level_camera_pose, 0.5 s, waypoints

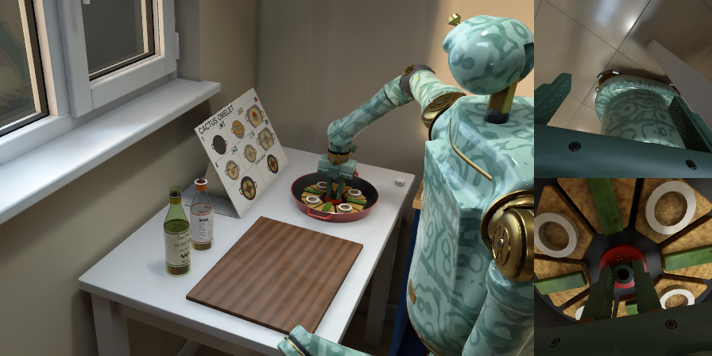R 247 869 1580, 0 100 0, 92 0 -39, 22. L 93 953 764, 0 100 0, 4 0 100, 110. Base. Camera 1662, 2 46 89, 100 -4 0
R562717645500600500592500461022 L523738441500600500504500600110 B500500500

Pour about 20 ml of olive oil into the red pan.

R562717645500600500592500461032
